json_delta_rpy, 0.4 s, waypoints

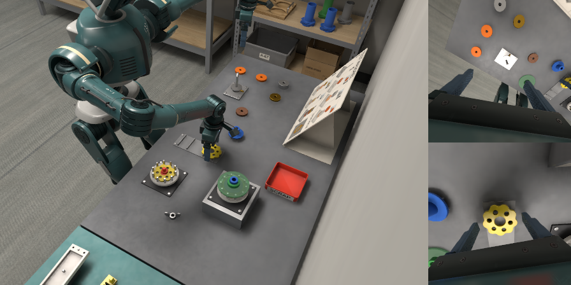R 450 -38 880, -1 0 -100, 17 -99 0, 93. L 362 383 1111, 0 0 -100, 34 -94 0, 110. Base. Camera 853 -847 1862, -30 62 -72, 88 47 4

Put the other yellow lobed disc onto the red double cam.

{"right": {"position": {"x": -0.2, "y": -0.2, "z": -2.6}, "rotation": {"roll": 0.0, "pitch": -0.1, "yaw": 0.0}, "grip": 0.48}, "left": {"position": {"x": 0.2, "y": 0.0, "z": -0.1}}, "base": {"forward": -0.2, "left": 0.0, "turn_left": 0.0}}
